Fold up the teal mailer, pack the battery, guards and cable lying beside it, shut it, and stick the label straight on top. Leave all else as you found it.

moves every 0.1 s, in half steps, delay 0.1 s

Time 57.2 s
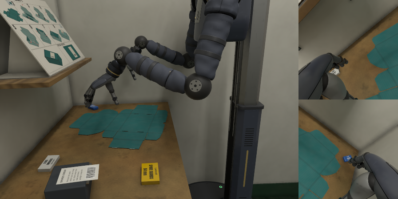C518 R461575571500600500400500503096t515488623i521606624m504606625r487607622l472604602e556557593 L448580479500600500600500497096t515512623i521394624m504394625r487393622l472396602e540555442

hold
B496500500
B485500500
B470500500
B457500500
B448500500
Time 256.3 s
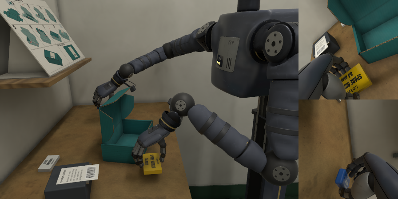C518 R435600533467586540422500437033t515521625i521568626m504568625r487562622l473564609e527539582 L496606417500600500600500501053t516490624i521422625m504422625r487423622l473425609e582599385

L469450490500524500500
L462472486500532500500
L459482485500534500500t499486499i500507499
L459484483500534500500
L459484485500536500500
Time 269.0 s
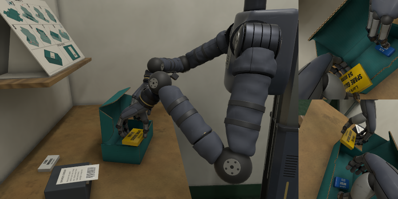C518 R494594478496600501450499413057t515511624i521582626m504583625r487584622l473586609e545557567 L482596444500600500595500469053t516490625i521423625m504422625r487423622l473425609e549594385

R520496547494530488500 L463516573500482500500
R517498557498534495500 L462532551500484500500
R515500561499536497500 L476556526502490501500
R513500561500536500500 L489574510502496501500
R512498563499536502500 L495580502
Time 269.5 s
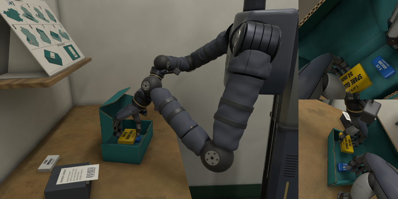C518 R498594493500600500427500432057t515511624i521582626m504583625r487584622l473586609e557558577 L475607454501600500598500479053t516490625i521422625m504422625r487423622l473425609e548596396

R506494563497532507500 L498568499
R497488563491526514500 L501546498
R493488548490518513500 L500526500
R497494521495508506500 L500514500
R499500502 L501510498
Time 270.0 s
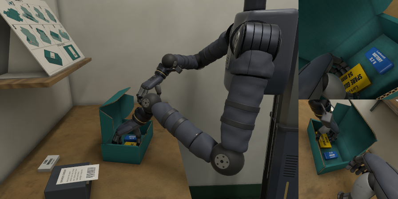C518 R498591506491599494415489449057t515511624i521582626m504583625r487584622l473586609e569558586 L475619454500600500598500479053t516490625i521422625m504422625r487423622l473425609e553597394

hold
Lt499485498r500502500
hold
hold
Re504510495
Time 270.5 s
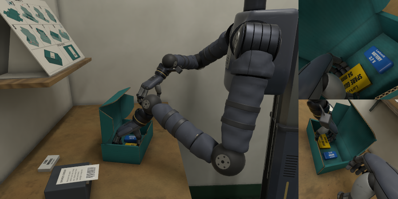C518 R498592506491599494415490449057t515511624i521582626m504583625r487584622l473586609e569558585 L475620453500600500598500479053t516490624i521422625m504422625r487423622l473425609e553597394

Re513536482
Re519560469
Re522568459
Re521568452
R498500499e520566445
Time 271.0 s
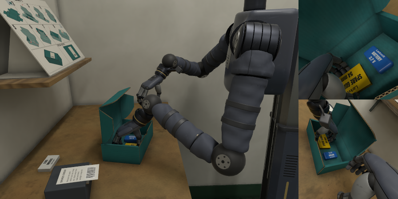C518 R498591505491599494415489449057t515511624i521582626m504583625r487584622l473586609e574572577 L475620453500600500598500479053t516490624i521422625m504422625r487423622l473425609e553597394

Re519566438
Re517564431
Re516560425
Re515554418
Re513550413
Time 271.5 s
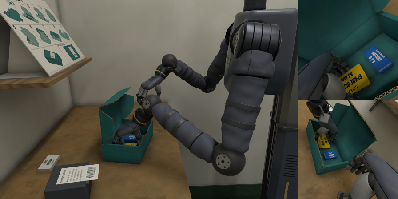C518 R497592505491599494415489449057t515511624i521582626m504583625r487584622l473586609e579589557 L475619453500600500598500479053t515490624i521422625m504422625r487423622l473425609e553597394

Re508544409
Re506536408
Re503520437
hold
R502500501
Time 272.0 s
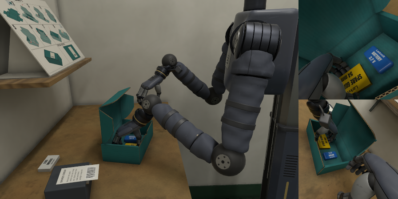C518 R497592505491599494415489449057t515511624i521582626m504583625r487584622l473586609e580596539 L475620453500600500598500479053t515490624i521422625m504422625r487423622l473425609e553597394

hold
hold
R487490509491498514500e515500520 L500500500t499490499i500505499m500503499r500502500
R474480521483498527500e528496538 Lt500497500i500501500m500501500r500501500
R473478525481496531500e531498533 L499498502t500501500i500499500m500499500r500499500l500499500
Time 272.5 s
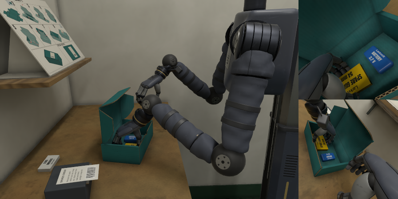C518 R495589507482598488417478449057t515511624i521583626m504583625r487584622l473586609e583596543 L475620453500600500598500479054t515491624i521422625m504422625r487423622l473425609e553597394

R474478518481492531500e526502515 L499492502t500502500i500498500m500498500r500497500l500497500
R472478513481490531500e522502504 L500460500t500503500i500496500m500496500r500496500l500496500
R470478512482492529500 L501424498t500504500i500495500m500495500r500494500l500494500
R467480513482492529500 L504408497t500508500i500489500m500489500r500487500l500487499
R459478511482492529500 L512410493498502499500t500505500r500489500l500488499
